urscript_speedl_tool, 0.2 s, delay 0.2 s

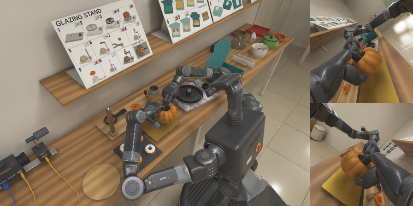R 81 846 865, -25 90 -36, -51 -44 -74, 41, tips 15 20 124, 23 76 125, 7 76 125, -11 43 56, -22 42 51. L 25 845 785, 25 90 35, -52 43 -74, 42, tips 15 -22 124, 24 -79 125, 6 -79 126, -10 -43 56, -22 -42 50. Base. Camera 987, 0 69 72, 100 0 0

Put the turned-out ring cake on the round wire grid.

speedl(in_tool([0.001, -0.005, -0.003, -0.01, 0.00, 0.00]), a=5) # right
rq_move(186) # right
set_thumb([0.000, 0.000, 0.000]) # right
set_index([0.000, 0.000, 0.000]) # right
set_middle([0.000, 0.000, 0.000]) # right
set_ring([0.000, 0.000, 0.000]) # right
set_little([0.000, 0.000, 0.000]) # right
speedl(in_tool([0.001, -0.006, 0.002, -0.01, 0.00, 0.00]), a=5) # left
rq_move(183) # left
set_thumb([0.000, 0.000, 0.000]) # left
set_index([0.000, 0.000, 0.000]) # left
set_middle([0.000, 0.000, 0.000]) # left
set_ring([0.000, 0.000, 0.000]) # left
set_little([0.000, 0.000, 0.000]) # left
set_base([-0.001, -0.176, 0.04])
